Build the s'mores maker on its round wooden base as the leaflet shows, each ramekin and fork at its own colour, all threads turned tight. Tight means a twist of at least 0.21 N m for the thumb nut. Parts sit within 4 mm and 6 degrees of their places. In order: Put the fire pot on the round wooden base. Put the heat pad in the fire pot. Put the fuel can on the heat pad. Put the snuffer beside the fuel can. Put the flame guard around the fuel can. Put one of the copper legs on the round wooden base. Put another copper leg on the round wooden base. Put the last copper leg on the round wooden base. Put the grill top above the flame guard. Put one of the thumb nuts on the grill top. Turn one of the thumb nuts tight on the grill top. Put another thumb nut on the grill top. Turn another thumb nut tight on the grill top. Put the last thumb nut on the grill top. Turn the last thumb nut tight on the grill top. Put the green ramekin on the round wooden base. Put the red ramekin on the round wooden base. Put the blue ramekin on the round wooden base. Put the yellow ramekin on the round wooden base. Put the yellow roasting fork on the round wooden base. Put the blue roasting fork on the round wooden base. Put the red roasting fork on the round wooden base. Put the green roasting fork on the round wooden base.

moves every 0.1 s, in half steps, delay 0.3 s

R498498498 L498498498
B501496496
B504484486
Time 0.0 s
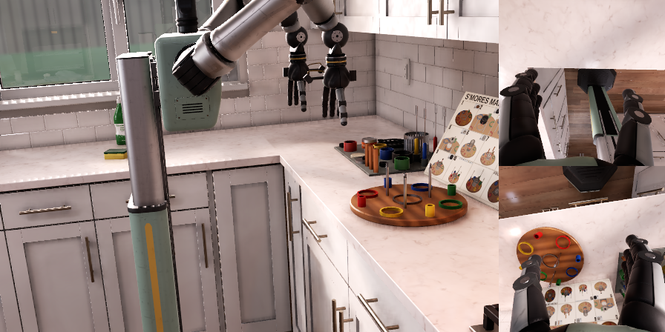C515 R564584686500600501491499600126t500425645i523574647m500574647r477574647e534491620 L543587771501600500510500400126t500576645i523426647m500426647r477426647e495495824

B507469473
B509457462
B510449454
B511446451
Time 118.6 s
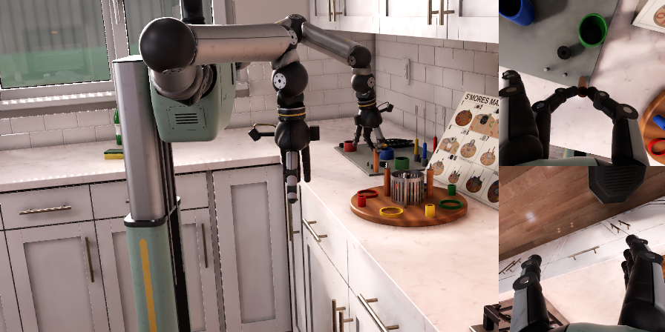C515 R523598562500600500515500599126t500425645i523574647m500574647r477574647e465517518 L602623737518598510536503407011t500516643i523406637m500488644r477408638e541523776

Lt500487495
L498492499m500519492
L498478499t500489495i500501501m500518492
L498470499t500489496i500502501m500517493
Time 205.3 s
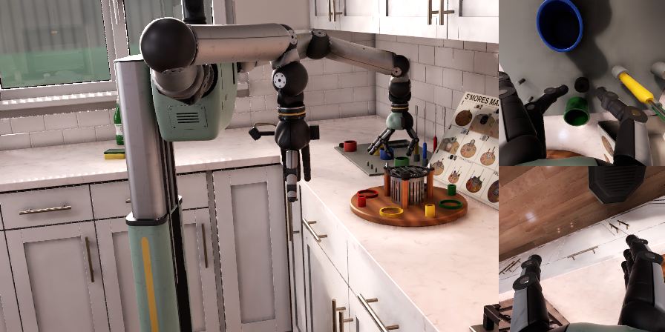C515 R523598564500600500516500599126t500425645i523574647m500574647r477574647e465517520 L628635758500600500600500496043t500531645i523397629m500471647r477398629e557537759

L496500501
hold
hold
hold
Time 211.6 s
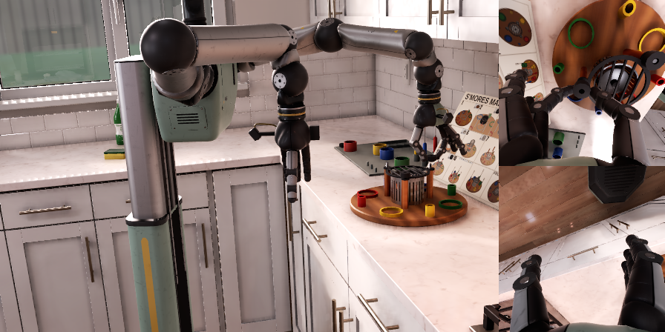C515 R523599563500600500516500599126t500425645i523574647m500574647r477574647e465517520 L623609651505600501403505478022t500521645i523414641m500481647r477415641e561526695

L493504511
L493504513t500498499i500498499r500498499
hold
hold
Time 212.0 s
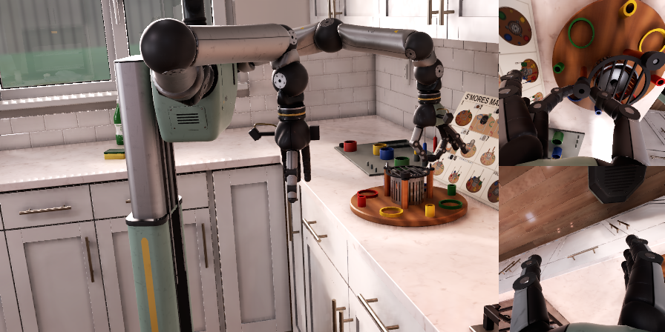C515 R523599563500600500516500599126t500425645i523574647m500574647r477574647e465517520 L623609651505600501403505477022t500521645i523409638m500481647r477410638e561526694

Lt500497499
Lt500496499i500502501m500506498r500501501
L497500503t500495499m500507498r500503502
L497504503i500503502r500504502
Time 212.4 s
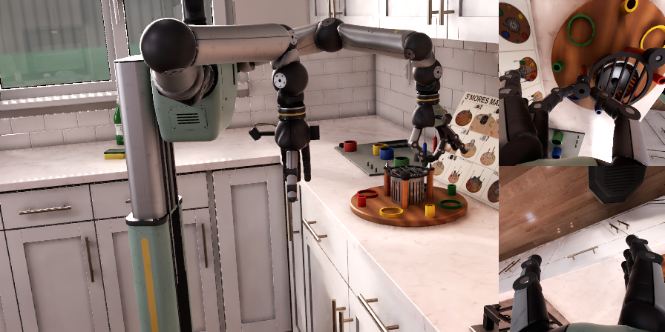C515 R523599564500600500516500599126t500425645i523574647m500574647r477574647e465517520 L623610652505600501403505477023t500521645i523407637m500481647r477408637e561526697

L495508503i500504502
L495508503t500496499i500504502r500503502
L495506503t500497499i500502501m500506498r500501501
Li500499500m500505498
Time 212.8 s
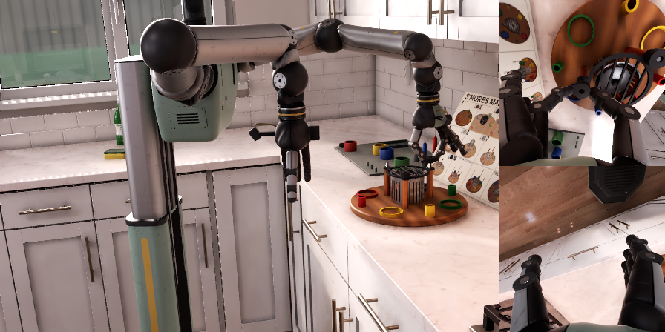C515 R523599563500600500516500599126t500425645i523574647m500574647r477574647e465517520 L623611652505600501403505477022t500521645i523410639m500481647r477411639e561526696

Li500498499r500499499
Li500498499r500498498
Lm500506498
L497500505500502500500t500495499i500501500m500508498r500500501
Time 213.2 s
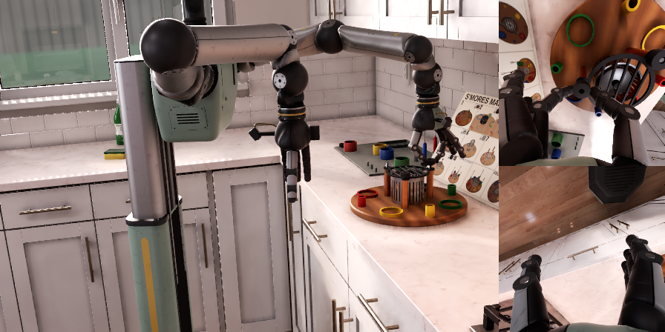C515 R523599563500600500516500599126t500425645i523574647m500574647r477574647e465517520 L623612652505600501403505477022t500521645i523412640m500481646r477412640e562527697

L497504505500504500500i500503502r500503502
L497506503500506500500i500504502r500505503
L497506503500508500500m500507498r500502501
L497504503502530500500t500497499i500501501m500505498r500501500
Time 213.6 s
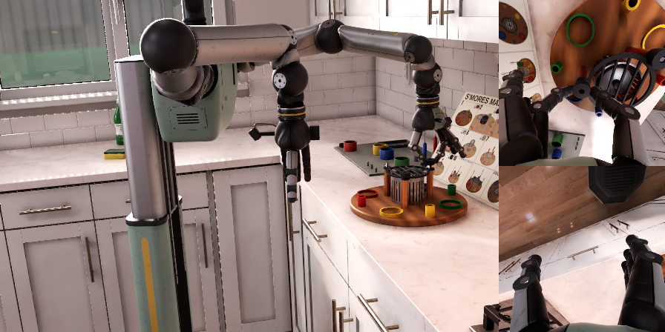C515 R523599563500600500516500599126t500425645i523574647m500574647r477574647e465517520 L623612652505600501403505478022t500521645i523412640m500481646r477410639e562527697

L498502501504572501500i500498499m500504499r500498499
L498500501504606501500t500498499i500496497m500503499r500496498e494480490
L498500501504616501500i500495497m500504499r500494497
L498500501504618501500t500497499m500505498
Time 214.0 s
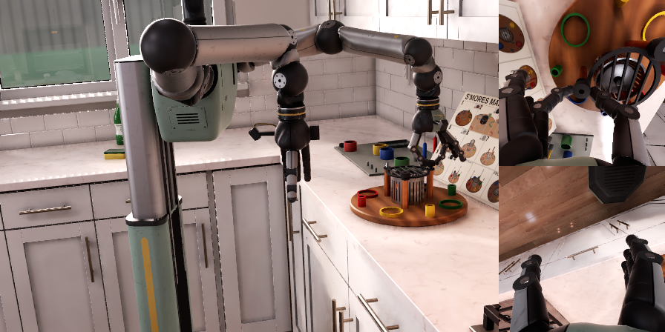C515 R523599563500600500516500599126t500425645i523574647m500574647r477574647e465517520 L623613652504600501400504497022t500521645i523414641m500481646r477414641e562528696

L498500500504618501500t500496499i500498499m500507498r500499499
L498500500506614501500t500495499i500503502m500508498r500499499
L496498499506614501500t500494498i500505503m500509497r500501500
L496500499504610501500i500506504r500505503e496498491
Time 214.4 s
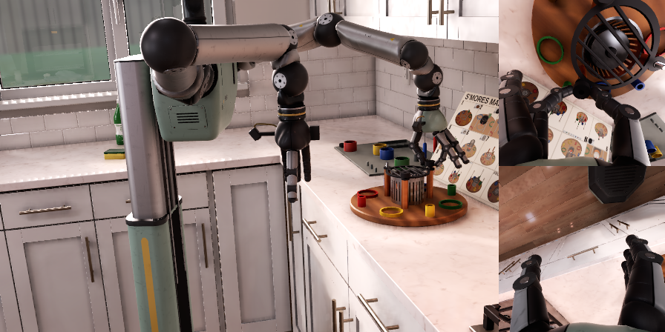C515 R523599563500600500516500599126t500425645i523574647m500574647r477574647e465517520 L623613652505600501434502575022t500521645i523409638m500481646r477408638e560522696

L496500501504610501500i500506503m500508498r500507504e500508498
L496498501504610501500t500494498m500507498r500507504e502510500
L494500500504612501500e501508496
L494500500504610501500i500502501r500505502e500504494
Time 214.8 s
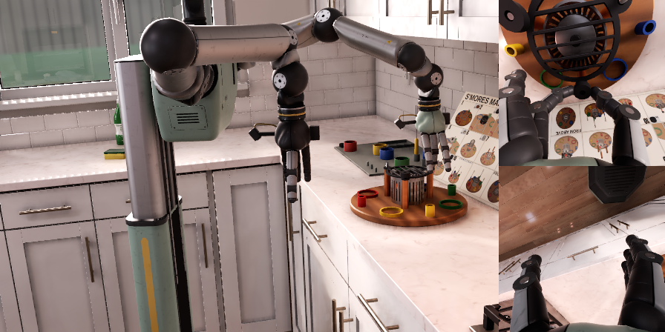C515 R523599563500600500516500599126t500425645i523574647m500574647r477574647e465517520 L623614651505600502513498599022t500521645i523414641m500482646r477411640e559519694

L494498500506612501500e498504491
L493498502506610501500e500506494
L493500502504610501500t500493498i500502501r500502501e500502494
L493500502504610501500e501506496
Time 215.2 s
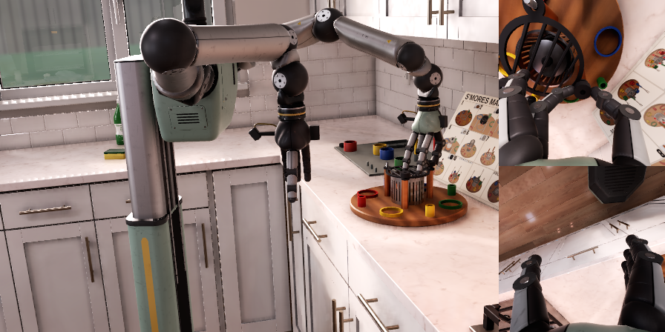C515 R523598563500600500516500599126t500425645i523574647m500574647r477574647e465517520 L623614651505600501584495555022t500522645i523418643m500482646r477418643e559519695

L493498504504610501500i500503501r500502501
L493500504506612501500e498500493
L493498504506610501500e500504494
L495498503504612501500e501504496
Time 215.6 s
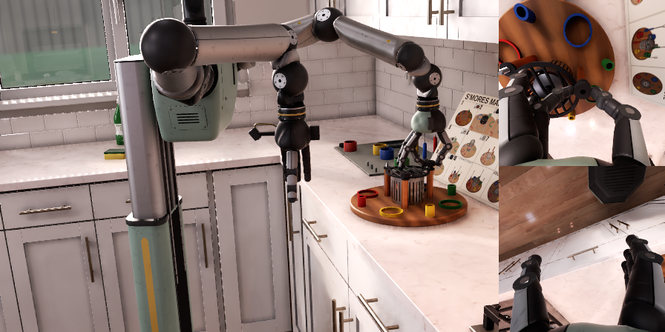C515 R523599563500600500516500599126t500425645i523574647m500574647r477574647e465517520 L623614651505600501596495473022t500522645i523420644m500482646r477421644e559518695

L495500505504610501500e499500496
L495498505504612501500e500504494
L495498505506612501500i500498500m500506498r500499500e500506494
L497500505506610501500e500506494
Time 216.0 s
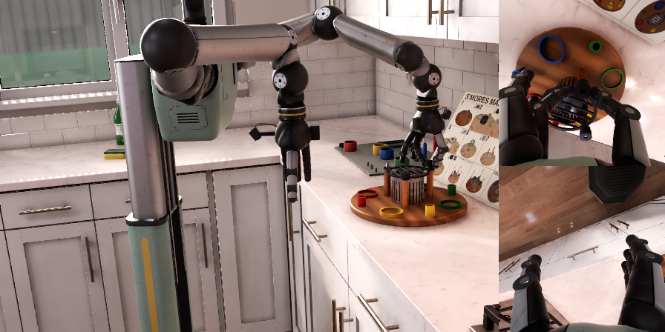C515 R523599563500600500516500599126t500425645i523574647m500574647r477574647e465517520 L622614651505600501544499410022t500521645i523422645m500482646r477421644e559517695

L497498505506610501500i500498499r500498499e500504494
L497498505504610501500i500499499r500498499
L497500505503590503500m500509498
L497498505502548500500
